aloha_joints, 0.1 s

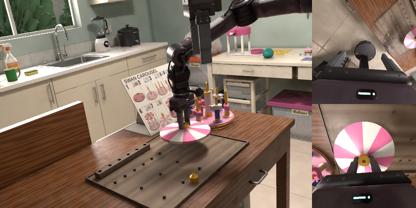R joints 86 39 -114 64 -64 8 -36, 569 -328 115, 0 -1 -100, 45 89 0, 35. L joints 149 30 -126 106 -77 46 167, 444 160 478, 0 0 -100, 21 -98 0, 110. Torso joints 807. Base. Camera 399 797 586, 23 -92 -31, -97 -20 -13
[2.604, 0.531, -2.197, 1.856, -1.341, 0.810, 2.917, 1.00, 1.499, 0.686, -1.998, 1.120, -1.112, 0.140, -0.624, 0.32, 0.807, 0.000, 0.000, 0.000]

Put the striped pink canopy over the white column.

[2.604, 0.531, -2.196, 1.857, -1.341, 0.809, 2.918, 1.00, 1.589, 0.792, -2.009, 1.196, -1.172, 0.156, -0.728, 0.00, 0.807, 0.000, 0.000, 0.000]
